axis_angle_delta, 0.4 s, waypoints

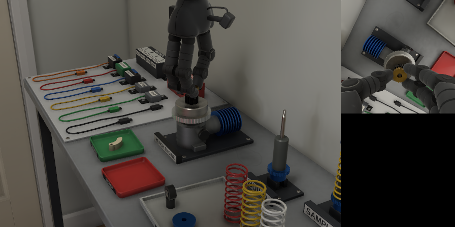R 573 283 143, 1 0 -100, -67 -74 -1, 16, tips 0 -20 177, 15 19 178, -15 18 177. Camera 421 -615 529, 11 89 -45, 99 -12 -1

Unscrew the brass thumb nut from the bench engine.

position: -0.2 0.1 0.0; rotation: -0.01 -0.01 1.00 47.6; gripper: 0.1; thumb: 0.0 1.1 -0.4; index: 0.0 -0.8 -0.3; middle: 0.0 -0.7 -0.3
